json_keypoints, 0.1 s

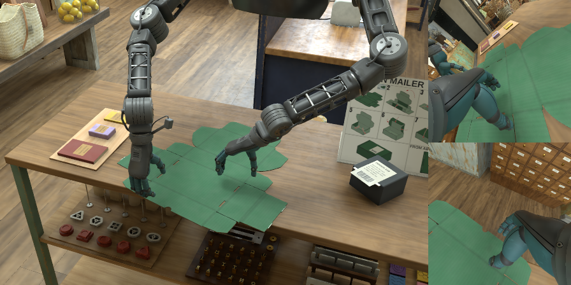R 652 -187 908, -39 22 -90, 91 -9 -41, 62, tips 15 9 125, 21 85 125, 4 86 125, -12 86 122. L 497 12 888, 7 1 -100, -8 100 1, 83, tips 15 2 125, 21 -96 125, 4 -96 125, -12 -96 122. Base. Camera 1600 309 1776, -78 -26 -57, -33 94 1
{"right": {"points": [698.7, -212.7, 1015.9, 615.2, -182.8, 925.1, 689.7, -190.3, 891.3], "thumb": [14.6, 8.5, 124.7], "index": [21.1, 85.4, 125.4], "middle": [4.2, 86.0, 125.2], "ring": [-12.4, 85.9, 121.7]}, "left": {"points": [488.1, 10.0, 1007.5, 492.6, 63.1, 888.2, 500.5, -39.9, 887.4], "thumb": [15.2, 2.2, 124.6], "index": [21.4, -96.2, 125.4], "middle": [4.5, -95.9, 125.3], "ring": [-12.5, -96.3, 121.6]}, "base": [0.0, 0.0, 0.000]}

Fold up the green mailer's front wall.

{"right": {"points": [698.4, -212.6, 1015.5, 615.2, -182.8, 924.6, 689.8, -190.5, 891.0], "thumb": [14.7, 8.5, 124.7], "index": [21.4, 86.0, 125.3], "middle": [4.1, 85.8, 125.1], "ring": [-12.4, 86.4, 121.7]}, "left": {"points": [490.3, -2.6, 1006.3, 505.3, 46.9, 886.3, 496.9, -56.4, 887.4], "thumb": [15.2, 2.8, 124.5], "index": [21.5, -96.2, 125.3], "middle": [4.4, -95.7, 125.3], "ring": [-12.5, -96.7, 121.6]}, "base": [0.1, 0.0, 0.000]}
